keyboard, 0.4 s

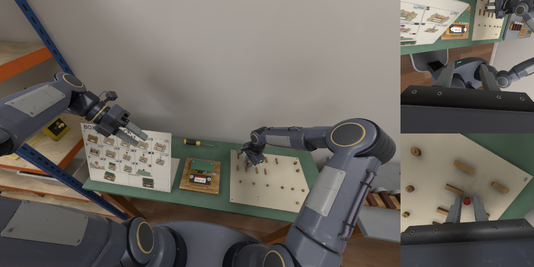R 260 705 422, -1 100 1, -37 -1 93, 23. L -204 381 316, 65 75 -11, 74 -66 -11, 50. Base. Camera 1590, 0 74 67, 100 0 0

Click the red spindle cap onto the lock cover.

R> x16
